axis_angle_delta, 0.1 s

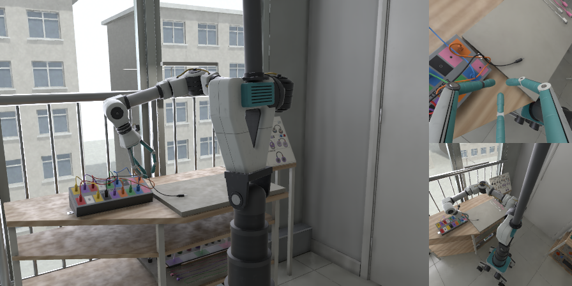R 524 -12 147, -4 -43 -90, -100 6 1, 27, tips 0 -19 199, 17 10 200, -17 10 199. Base. Camera -627 870 533, 65 -74 -18, -75 -66 -1

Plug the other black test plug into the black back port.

position: -2.4 -4.6 -2.7; rotation: -0.53 0.82 0.19 11.9; gripper: 2.7; thumb: 0.0 -0.1 0.0; index: 0.0 0.0 0.0; middle: 0.0 0.0 0.0
base: 0.0 0.0 0.0
